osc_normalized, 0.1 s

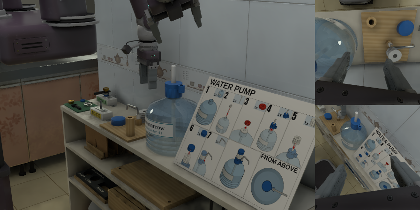R 299 -281 452, 56 39 -73, 80 -48 36, 94. L 482 114 202, -1 0 -100, 22 98 0, 72. Base. Camera -337 -1069 583, 56 77 -31, 81 -59 -1

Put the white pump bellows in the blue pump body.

[0.000, 0.000, 0.000, 0.000, 0.000, 0.000, -1.00, 0.004, 0.039, -0.028, 0.010, -0.006, 0.287, -0.53, 0.000, 0.000, 0.000]
